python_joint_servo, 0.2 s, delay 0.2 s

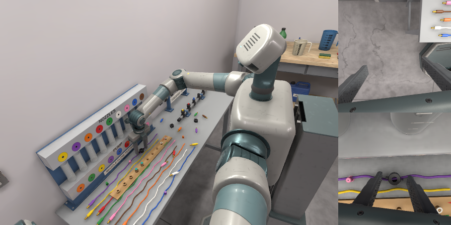R joints 82 20 -104 90 -106 74 -87, 645 -71 18, 13 -5 -99, -32 -95 0, 59. L joints 18 108 -22 111 105 -81 14, 397 602 261, 0 0 -100, 0 -100 0, 128. Torso joints 772. Base. Camera 76 613 876, 38 -73 -57, -91 -40 -9
right.servo_j([1.435, 0.351, -1.807, 1.575, -1.851, 1.297, -1.517])
right.gripper.move(0.059)
left.servo_j([0.316, 1.888, -0.377, 1.942, 1.837, -1.421, 0.244])
left.gripper.move(0.128)
torso.move(0.772)
base.move(0.000, 0.000, 0.000)

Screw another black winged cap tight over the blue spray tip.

right.servo_j([1.435, 0.349, -1.807, 1.571, -1.849, 1.298, -1.519])
right.gripper.move(0.031)
left.servo_j([0.315, 1.888, -0.376, 1.942, 1.837, -1.421, 0.245])
